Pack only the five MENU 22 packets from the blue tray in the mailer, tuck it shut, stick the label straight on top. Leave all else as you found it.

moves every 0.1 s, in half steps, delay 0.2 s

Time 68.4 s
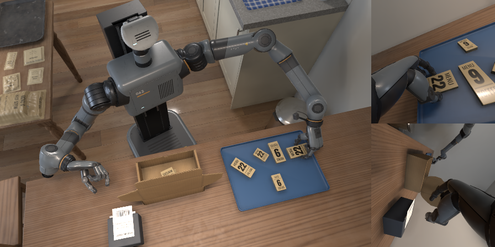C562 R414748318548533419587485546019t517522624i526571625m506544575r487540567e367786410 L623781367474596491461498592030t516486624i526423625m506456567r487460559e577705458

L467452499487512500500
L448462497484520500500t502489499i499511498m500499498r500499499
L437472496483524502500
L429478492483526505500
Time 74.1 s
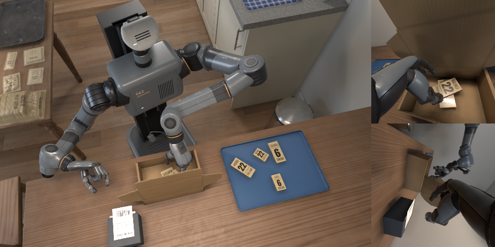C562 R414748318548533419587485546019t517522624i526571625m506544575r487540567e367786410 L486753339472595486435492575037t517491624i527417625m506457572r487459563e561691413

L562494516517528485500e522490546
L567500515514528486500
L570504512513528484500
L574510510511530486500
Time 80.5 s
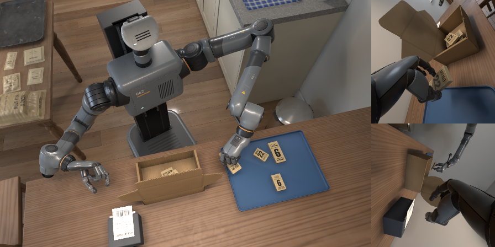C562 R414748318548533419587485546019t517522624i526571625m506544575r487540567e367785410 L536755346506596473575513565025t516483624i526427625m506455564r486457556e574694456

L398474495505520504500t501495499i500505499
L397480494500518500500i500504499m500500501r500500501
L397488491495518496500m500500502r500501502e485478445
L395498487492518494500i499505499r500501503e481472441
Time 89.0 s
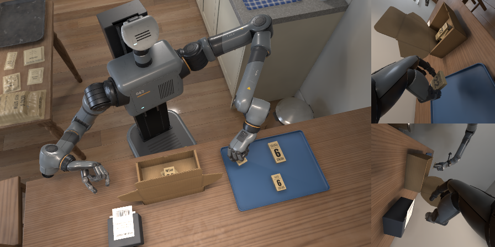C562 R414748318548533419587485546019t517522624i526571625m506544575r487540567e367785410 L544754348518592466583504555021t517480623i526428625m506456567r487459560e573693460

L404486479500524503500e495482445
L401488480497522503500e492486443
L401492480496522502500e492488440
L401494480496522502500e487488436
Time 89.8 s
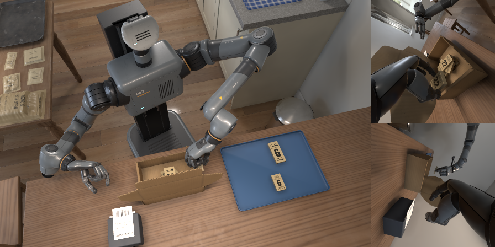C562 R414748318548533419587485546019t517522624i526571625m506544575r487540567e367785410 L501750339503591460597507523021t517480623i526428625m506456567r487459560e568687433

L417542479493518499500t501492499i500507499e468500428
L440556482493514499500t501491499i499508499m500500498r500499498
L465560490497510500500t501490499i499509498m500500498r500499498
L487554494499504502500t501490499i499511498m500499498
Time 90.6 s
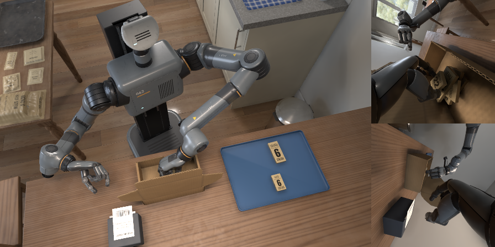C562 R414748318548533419587485546019t517522624i526571625m506544575r487540567e367785410 L478767333497589455600507507021t516479624i526429625m506455564r486457557e560689413

Lm500501503r500501502
Lt500497500i500502500m500500501
Lt499500500i500500501m500499498r500499499
L500498500t500501500i500499500r500499498
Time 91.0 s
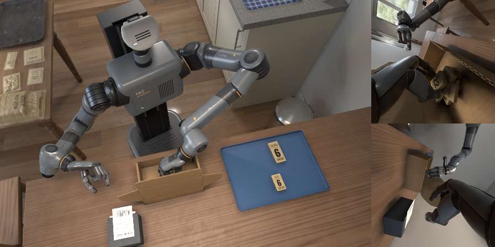C562 R414748318548533419587485546019t517522624i526571625m506544575r487540567e367785410 L478767333496589455600507507021t517480623i526428625m506456566r487459559e560689413

L500496500t500502500i500499500
L500484500t500502500i500498499
L502466501t500503500i500497500e501490511
L505456507504496498500t501497500i500503500m500501511r500502510
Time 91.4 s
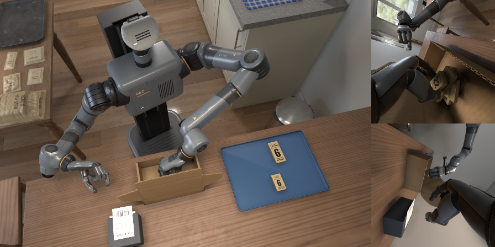C562 R414748318548533419587485546019t517522624i526571625m506544575r487540567e367785410 L478766333496589454600507507025t516482623i526426625m506455564r486458557e560689413

L510460513512490492500t501493499i499508499m500501510r500502509
L518468519517486488500t501496500i500504500m500501509r500501508
L524474524521480486500t500496500i500503500r500500502
L526478528525478484500t499501501i500498501r500500501
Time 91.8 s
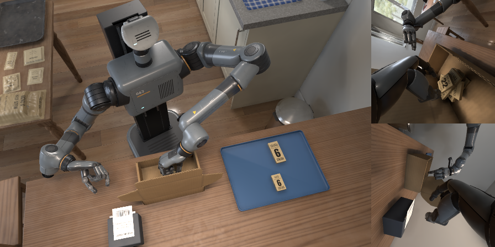C562 R414748318548533419587485546019t517522624i526571625m506544575r487540567e367785410 L481758335504592461599502513017t517478623i526431624m506456574r487460566e559684417

L526482528525476484500t500501500i500499500
L523484526525474484500
L521486525523474485500
L522486523523474485500e477468507
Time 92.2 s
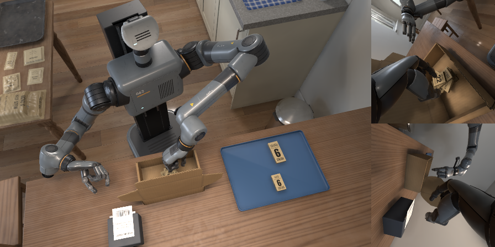C562 R414748318548533419587485546019t517522624i526571625m506544575r487540567e367785410 L487754342520596481594486530019t517478623i526429625m506457575r487460566e556677420

L524486524523474485500
L523484526518478487500
L523484529513484490500
L520488523508490493500
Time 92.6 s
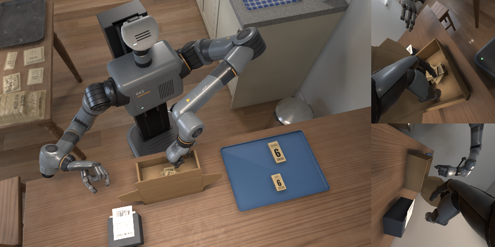C562 R414748318548533419587485546019t517522624i526571625m506544575r487540567e367786410 L492750348532595501585471543019t517479623i526429625m506457575r487460566e552671422

hold
hold
hold
L500500500
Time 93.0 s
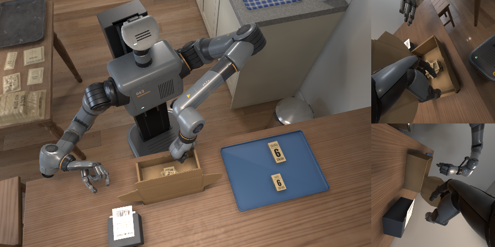C562 R414748318548533419587485546019t517522624i526571625m506544575r487540567e367786410 L495749351535594506582467546019t517479623i526429625m506457575r487460566e553670424

R500498500 L502498501
R500494500e500494500 L502494501e498492499
R500486500e502486501 L500486500e498484499
R500480500e502478501 L498480499e498478499
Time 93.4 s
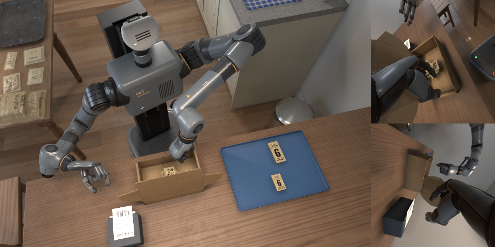C562 R414747318548533419587485546019t517522624i526571625m506544575r487540567e367785410 L495748351535594506582467546019t517479623i526429625m506457575r487460566e553670424

R502474501e500474503 L499474502e498472499
R502468501e500466503 L500468500e500466500
R499462502e500460500 L500462500e500462500
R500456500e498458499 L500456500e500460500
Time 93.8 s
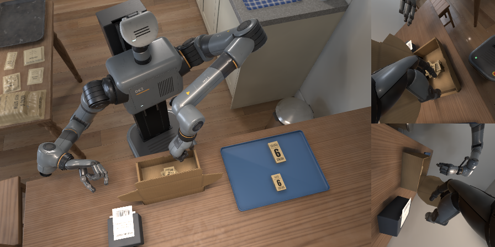C562 R414742318548533419587485546019t517522624i526571625m506544575r487540567e367779410 L495742351535594505582467546019t517479623i526429625m506457575r487460566e553664424

R500450500e497456495 L500450500e500458503
R500450500e497456495 L500450500e500458503
R500454500e498458496 L500454500e499458502
R500458500e500460500 L500458500e500460500
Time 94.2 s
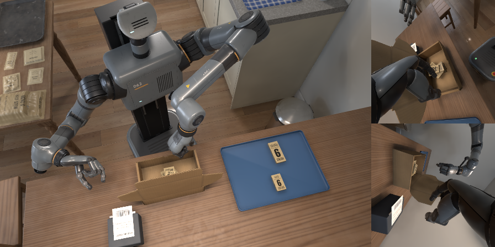C562 R414731318548533419587485546019t517522624i526571625m506544575r487540567e366770409 L495732351535594505582467546019t517479623i526429625m506457575r487460566e553655425

R500460500e502460501 L500460500e500460500
R500460500e502460501 L500460500e500460500
R500460500e500460500 L502460501e500460500
R500462500e502460501 L500460500e500460500
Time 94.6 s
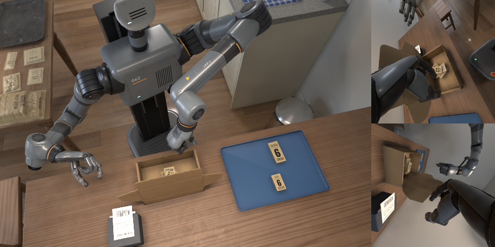C562 R414722318548533419587485546019t517522624i526571625m506544575r487540567e366761409 L495723351535594505582467546019t517479623i526429625m506457575r487460566e553646425

R500460500e500460500 L500460500e500460500
R500460500e500460500 L500460500e500460500
R500460500e500460503 L500462500e500460500
R500458500e500460500 L500458500e500458500
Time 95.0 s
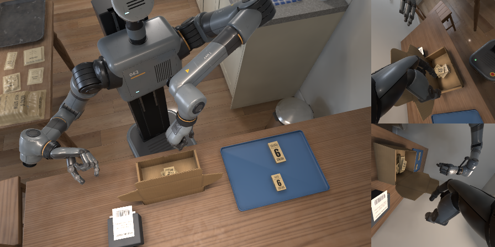C562 R414713318548533419587485546019t517522624i526571625m506544575r487540567e366752409 L495714351535594505582467546019t517479623i526429625m506457575r487460566e553637425

R499458502e500458500 L499458502e500458500
R499460502e500460503 L500460500e500458500
R500458500e500458500 L500458500e500460500
R502458501e500458500 L500458500e500460500
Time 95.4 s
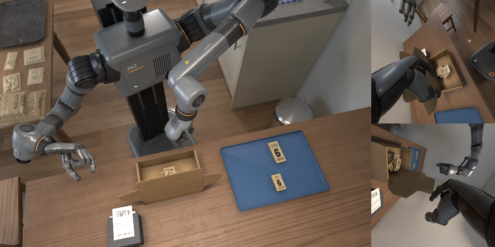C562 R414704318548533419587485546019t517522624i526571625m506544575r487540567e366743409 L495705351535594505582467546019t517479623i526429625m506457575r487460566e553628425

R500460500e502460501 L502460501e500460500
R500458500e500458500 L502458501e500458500
R500458500e500458500 L500458500e500458500
R500460500e502460501 L500460500e498458499
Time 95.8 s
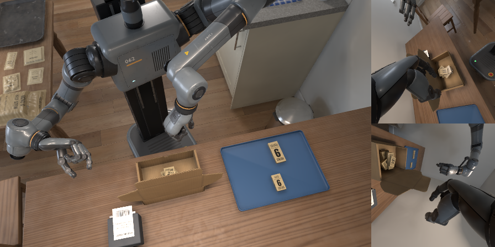C562 R414695318548533419587485546019t517522624i526571625m506544575r487540567e366734409 L495696351535594506582467546019t517479623i526429625m506457575r487460566e553619425

R500460500e500460500 L500458500e500458500
R500460500e500460500 L500460500e500460500
R500458500e500460500 L500458500e500460500
R500460500e502460501 L499462502e500460500
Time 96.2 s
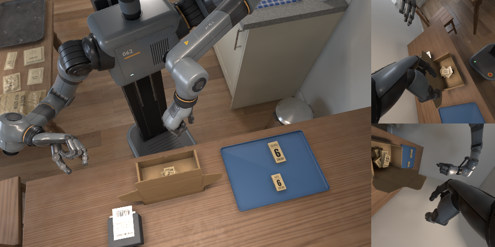C562 R414686318548533419587485546019t517522624i526571625m506544575r487540567e366725409 L495687351535594505582467546019t517479623i526429625m506457575r487460566e553610425

R502460501e500460500 L500460500e500460500
R502460501e500460500 L500460500e500460500
R500458500e500460500 L500458500e500460500
R500460500e500460500 L500460500e500460500
